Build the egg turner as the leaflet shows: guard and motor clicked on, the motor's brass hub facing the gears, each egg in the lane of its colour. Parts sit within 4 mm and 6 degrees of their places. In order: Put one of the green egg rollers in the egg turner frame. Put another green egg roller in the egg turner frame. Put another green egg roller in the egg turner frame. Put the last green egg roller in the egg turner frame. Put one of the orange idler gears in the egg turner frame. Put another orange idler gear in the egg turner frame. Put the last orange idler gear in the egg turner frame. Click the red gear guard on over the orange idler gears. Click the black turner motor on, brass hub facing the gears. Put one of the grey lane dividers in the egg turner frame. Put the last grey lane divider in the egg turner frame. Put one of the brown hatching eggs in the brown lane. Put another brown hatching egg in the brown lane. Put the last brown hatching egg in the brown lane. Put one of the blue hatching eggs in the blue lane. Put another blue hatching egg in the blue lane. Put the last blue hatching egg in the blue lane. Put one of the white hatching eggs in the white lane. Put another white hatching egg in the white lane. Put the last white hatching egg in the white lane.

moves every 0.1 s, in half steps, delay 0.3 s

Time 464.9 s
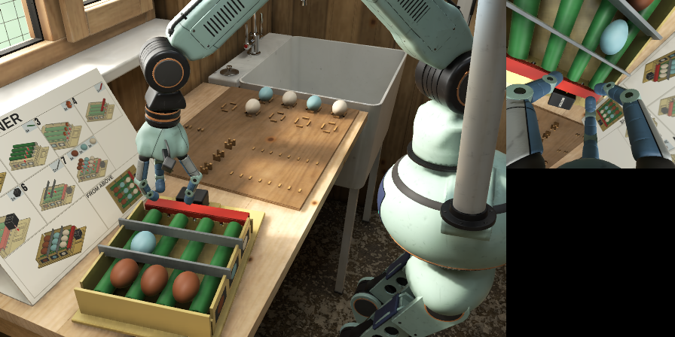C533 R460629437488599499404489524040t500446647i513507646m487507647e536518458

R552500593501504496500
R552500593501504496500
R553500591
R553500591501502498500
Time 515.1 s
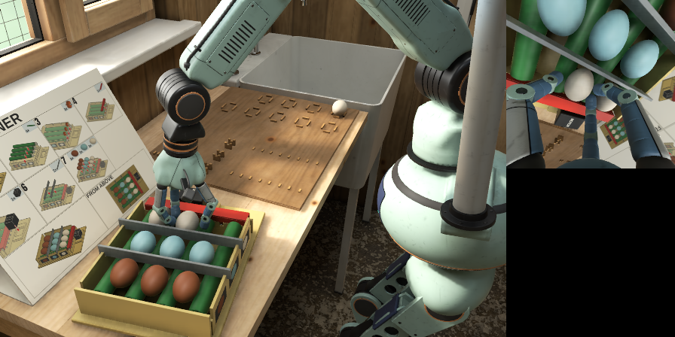C533 R465641430488599501403488522039t500443647i511507647m490506648e535521453

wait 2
R502476505
R510456514
R530462542498502499500t500501500
R547480570499502497500m498501500
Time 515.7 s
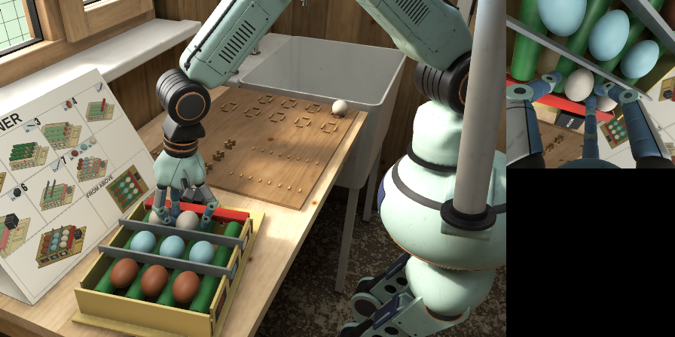C533 R466641430488599501403488522039t500444647i512507647m489506648e535521453

R555490585501504498500i501500500m497501500
R557496586501504498500t500501500m497501500
R558498588499504496500m498501500
R558498588
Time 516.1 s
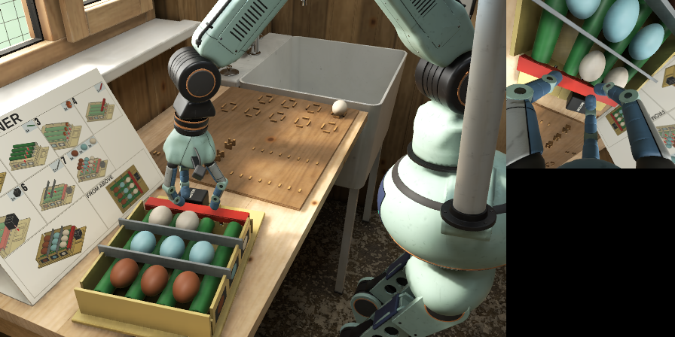C533 R471633439488599500403488523039t500445647i512507647m489507648e541514459

R558500587501502496500m500501499
R558500587501504496500
R557500586m500500499
R556500588501504498500
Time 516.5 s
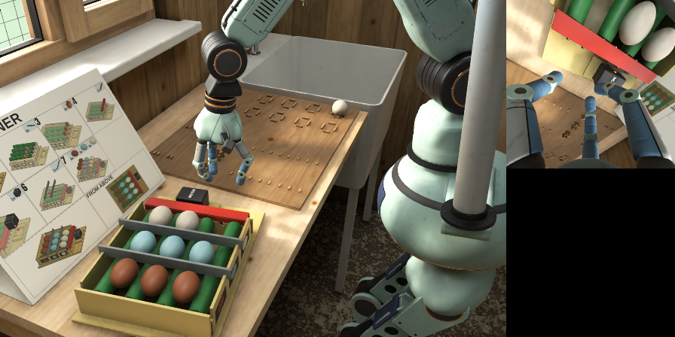C533 R484633458490599500404490526041t500445647i513507647m486508648e550507468

R558500588501504496500
R558500588501504496500
R558500588
R558500588501504496500
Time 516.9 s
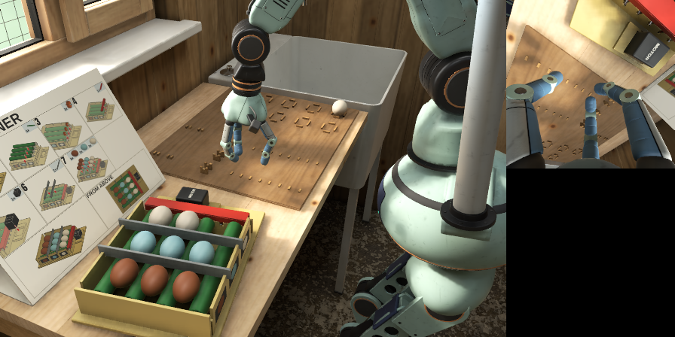C533 R497633477491600500404491528041t500446647i513507647m486508647e557503475

R558500588
R556500588501502496500
R558500588501504496500
R557500586
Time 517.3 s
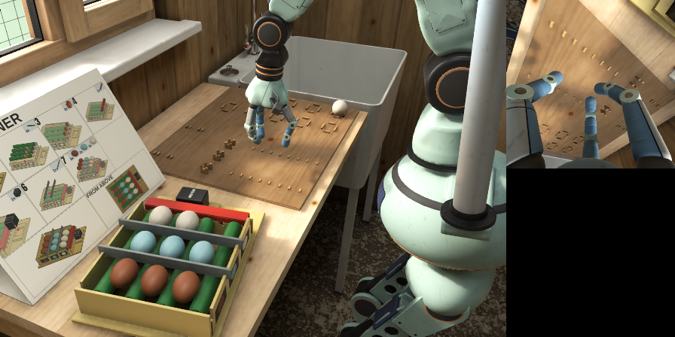C533 R509633497493600500405493531041t500446647i513507647m486508647e564500481

R558500588501504498500
R558500588499504496500
R557500590501504496500
R557502590501504496500
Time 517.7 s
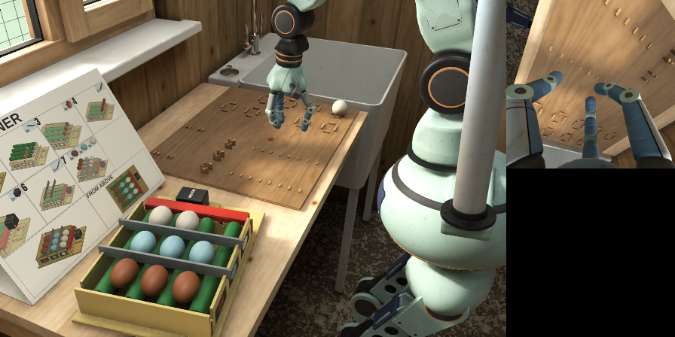C533 R522633516494600500406495532041t500446647i513507647m486508647e568500487

R557502590
R555500590501502496500
R557500590501504496500
R559502591501504496500
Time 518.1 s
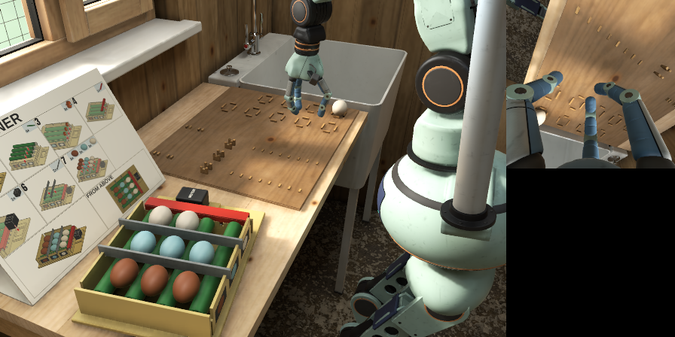C533 R535633535496600499406497535041t500446647i513507647m486508647e571501495

R558506588501504496500
R555508590501504496500
R552514582
R545520571501502496500
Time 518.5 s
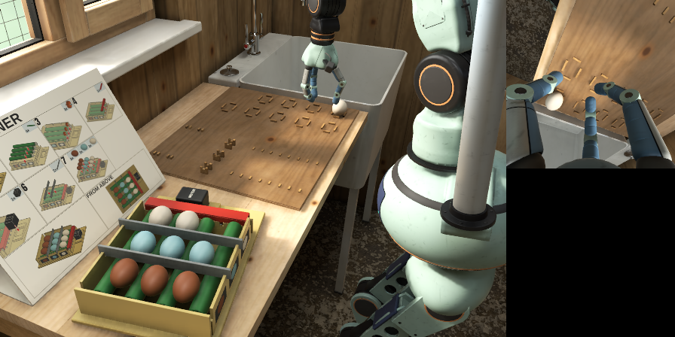C533 R547633554498600499407498537041t500446647i513507647m486508647e573503504

R534528553
R522532533
R509520516
R502508505
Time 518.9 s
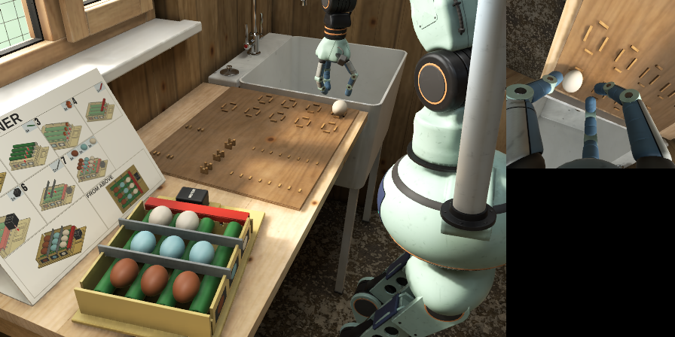C533 R559636571500600499408500539041t500446647i513507647m486508647e575508515

hold
hold
R500500500
hold
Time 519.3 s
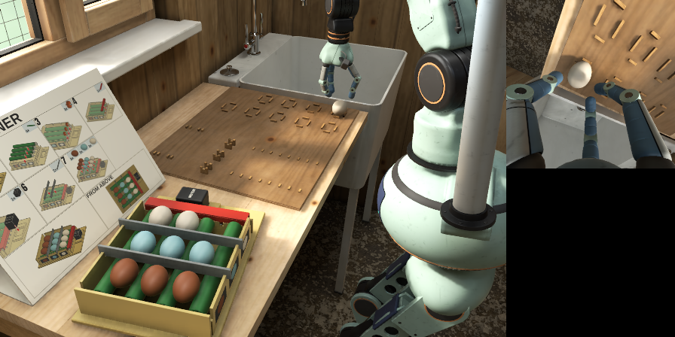C533 R562640576500600500408500540041t500446647i513507647m486508647e575512521

R500502500
R500516500500502500500
R502530501
R503532499
R500528500
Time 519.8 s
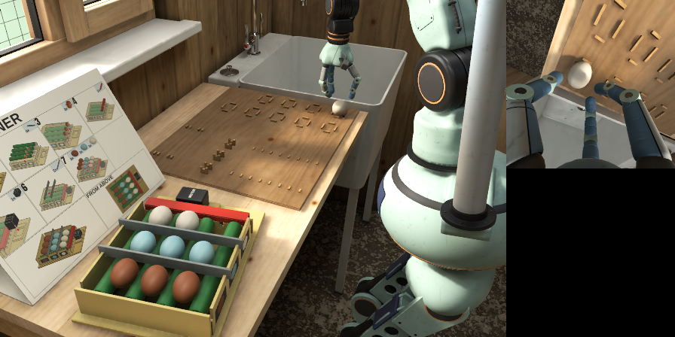C533 R562641576500600500408500540041t500446647i513507647m486508647e575512521

R500524500
R500520500
R500512500
hold
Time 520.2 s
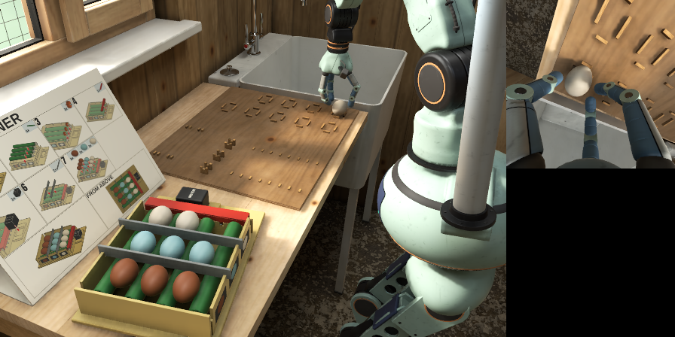C533 R562647576500600500409501540041t500446647i513507647m486508647e574515524

hold
hold
Rt500510499i497499500m503499500
hold
Rt500509500i497499500m503498500
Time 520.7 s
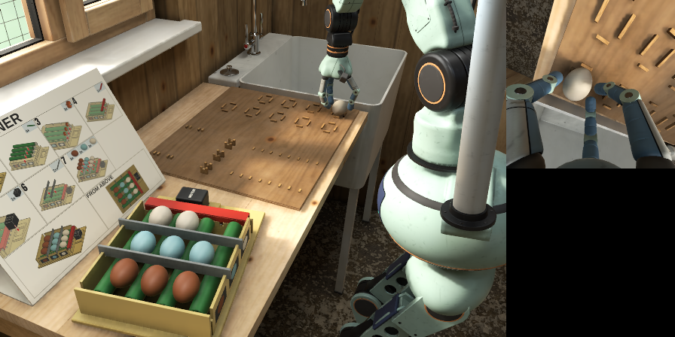C533 R562649576500600500408500540041t500446647i513507647m486508647e573516526

Rt500507500i497498500m503498500
Rt500508500i497498499m503498499
Rt500508499i496497498m504498499
Ri496497498m504497499
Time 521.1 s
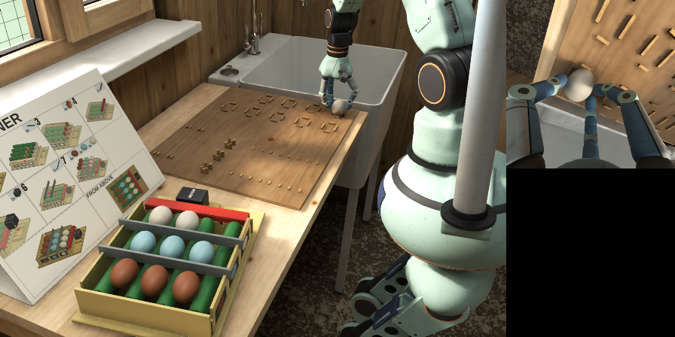C533 R562649576500600500408501540032t500453647i510506647m489507647e573516526

Ri496496498
Rm504496498
Ri496495497m505495497
Ri495495497m504494497
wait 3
R500500500
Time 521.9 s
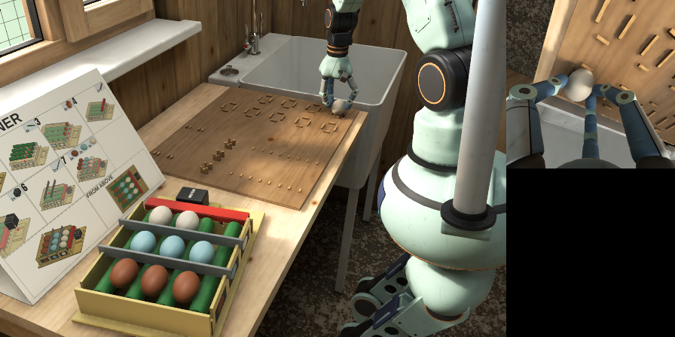C533 R562649576501600500409501540029t500453647i509505647m491505647e573516526

R500492500
R500482500
R500470500
R500466500
R500478500
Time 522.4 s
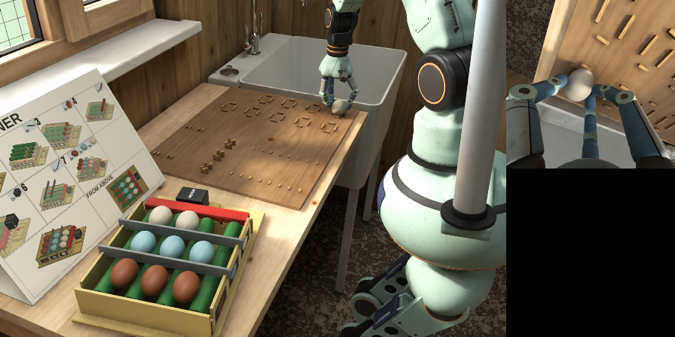C533 R562649576500600500408500540029t500453647i509505647m490505647e574516525

hold
hold
hold
R483498471
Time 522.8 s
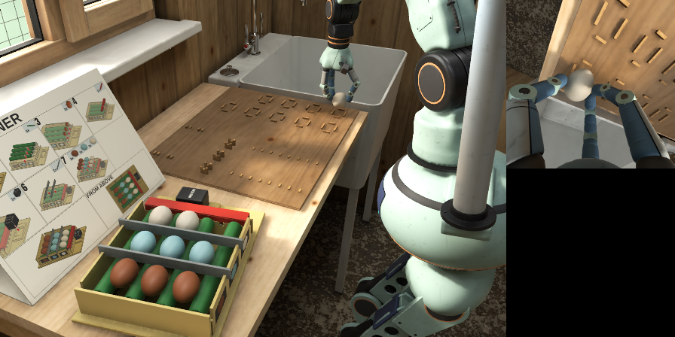C533 R562643576500600500408500540029t500453647i509505647m490505647e575513522

R464494439499498502500
R454492416
R450492408499496502500
R447490405499496502500
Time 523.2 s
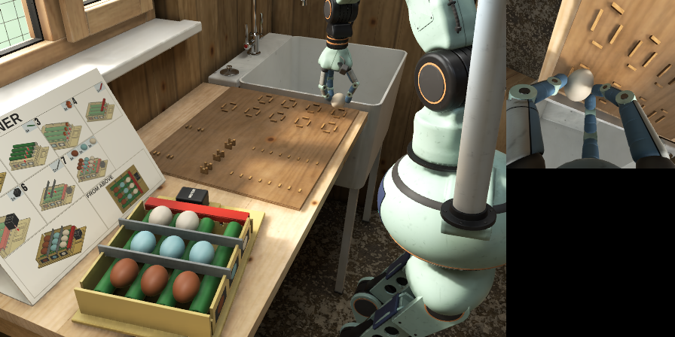C533 R560643572500600500408500540029t500453647i509505647m490505647e574512521

R447490403499496504500
R447490403499496504500
R446490402499496504500
R446492402
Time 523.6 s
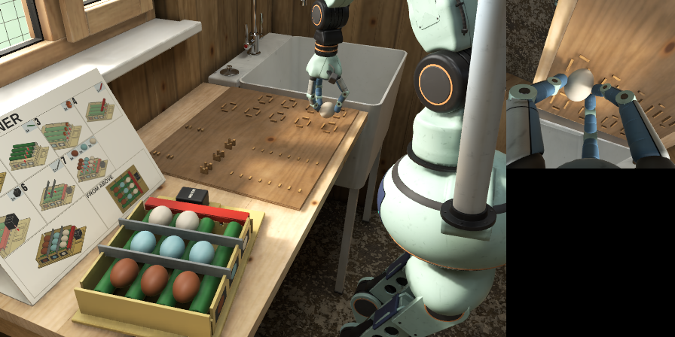C533 R548641552499600500407499538029t500453647i509505647m490505647e571507509

R444492400499496504500
R447490405
R445490404499496504500
R446492402
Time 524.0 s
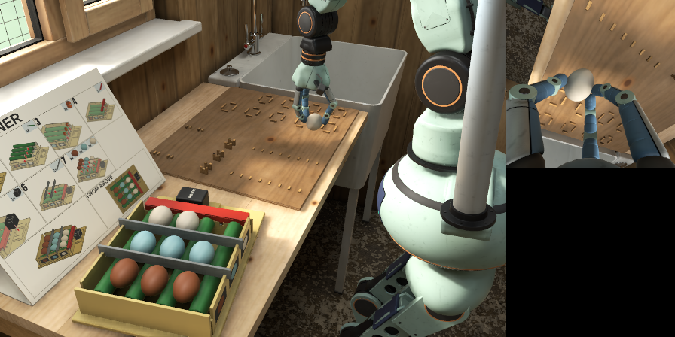C533 R537639530497600500407497536029t500453647i509505647m490505647e569502497

R444492402499496504500
R446490402499496504500
R445490404499496504500
R445490404497496503500
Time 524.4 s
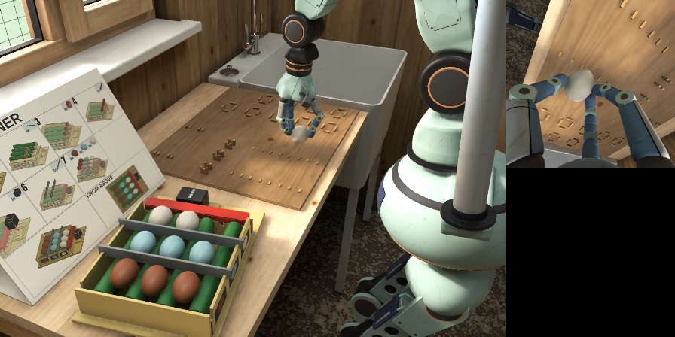C533 R525637509495600501406495533029t500453647i509505647m490505647e567500487

R445492404497496503500
R442492401499496504500
R446492402
R446490402499496502500
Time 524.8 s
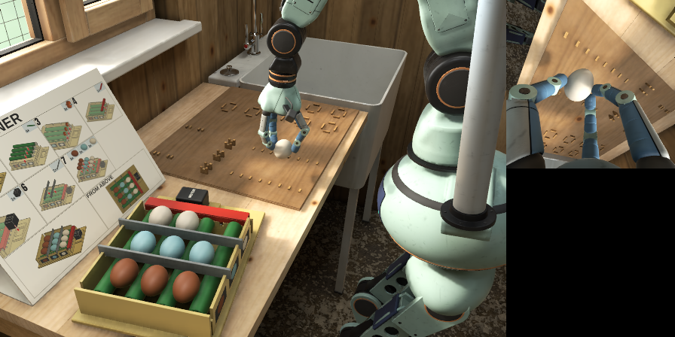C533 R513635488493600500405493530029t500453647i509505647m490505647e565500480

R443490403499496504500
R444492402497496503500
R443492403497496503500
R445494404499496504500
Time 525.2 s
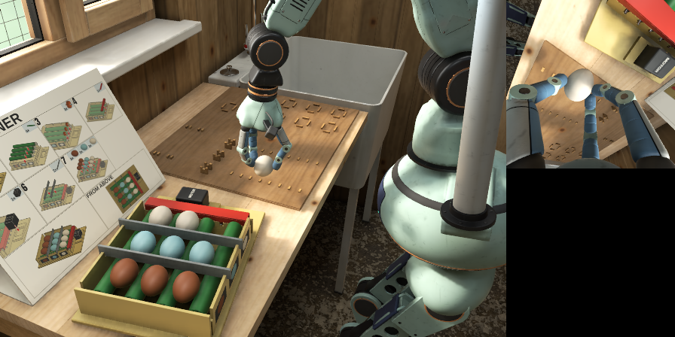C533 R501633467491600501404491528029t500453647i509505647m490505647e560501473

R446494402
R448496407499496502500
R450502412499496504500
R462510433
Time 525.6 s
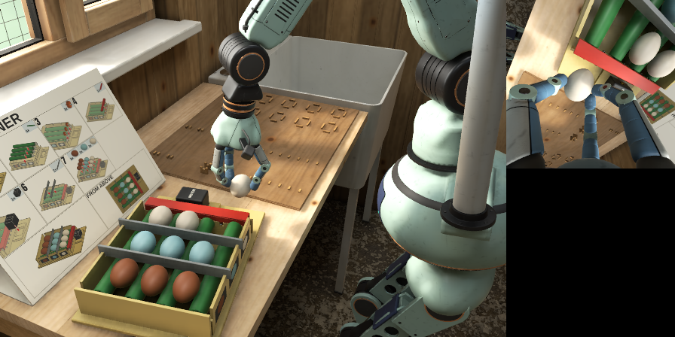C533 R490632446489599500404489525029t500453647i509505647m490505647e554505465

R474514455499498502500
R485510476
R495504490
R499500497
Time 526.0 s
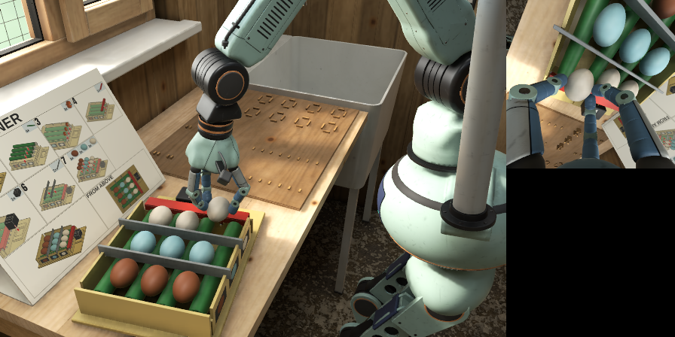C533 R480633429488599500404488523029t500453647i509505647m490505647e547510456

hold
hold
R500516500
R500532500
R500534500
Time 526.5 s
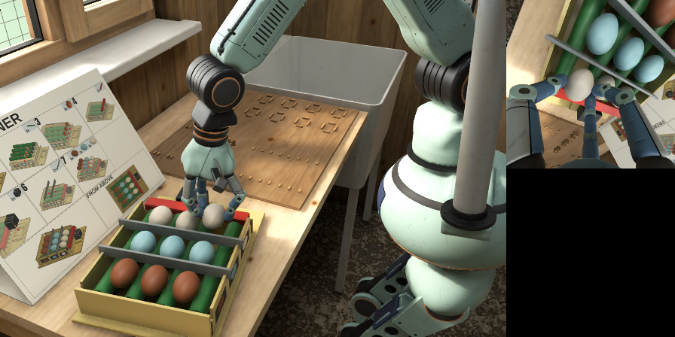C533 R479634427487599500403488523029t500453647i509505647m490505647e545512454

R500524500
R502514501
hold
hold
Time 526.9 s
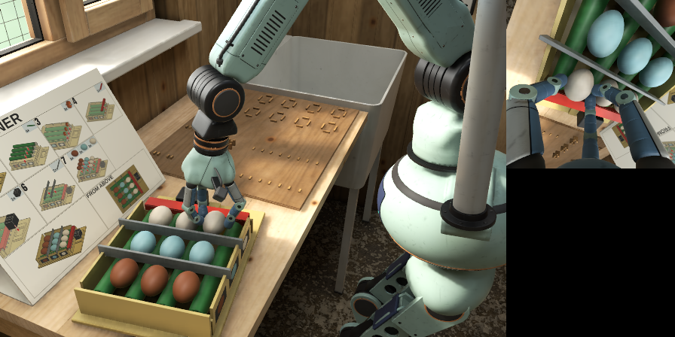C533 R479639427487599500403488523029t500453647i509505647m490505647e542514453

hold
Rt500490500i503501500m497501500
hold
Rt500490500i502502500m498502500
Rt500496500i503502500m497502500
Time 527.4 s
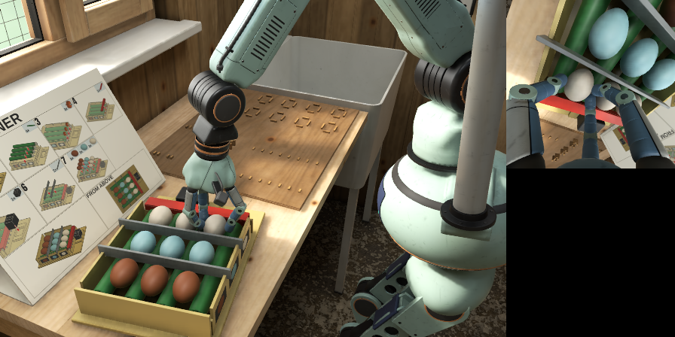C533 R479641427487599500403488523029t500453647i509505647m490505647e541515453

Rt500501500m498502500
Rt500503500
Rt500503500i501501500
hold
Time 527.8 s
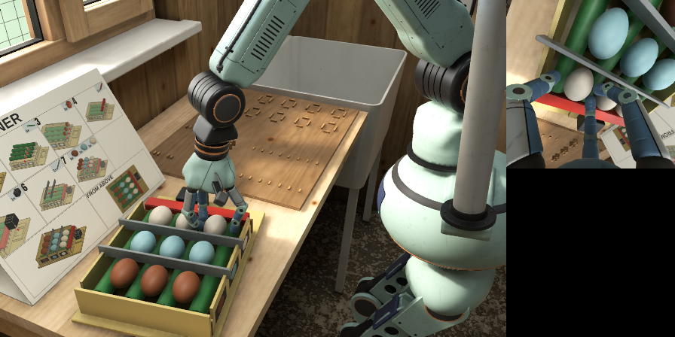C533 R479641427487599500403488523041t500442647i512507647m487507647e541515453

hold
R500478500
R500452500
R499428496
R499418485
R499414468
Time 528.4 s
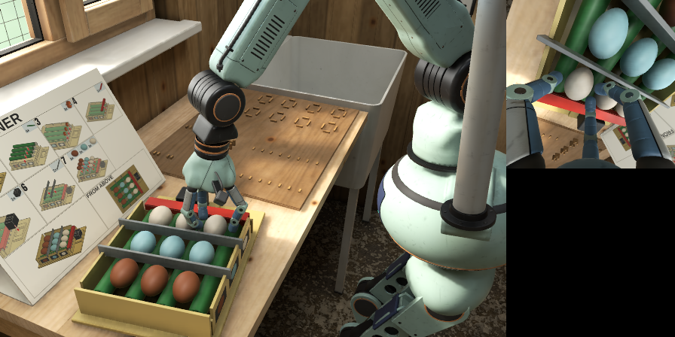C533 R479637427487599500403488523041t500445647i513508647m486508647e544513454

R499416455
R498420446
R498424446
R499440455
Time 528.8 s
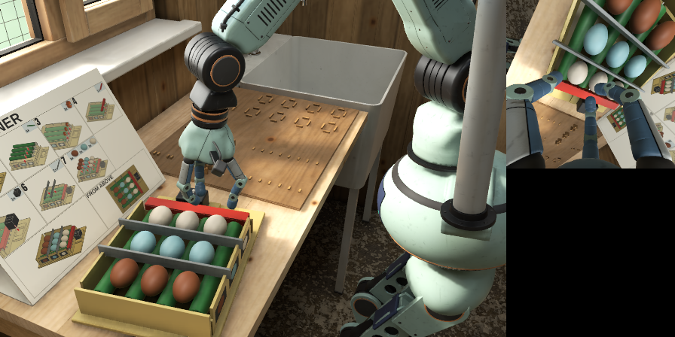C533 R479620422487599500403487523041t500445647i513508647m486508647e552507454

R499458468
R498478482
R498490493
hold
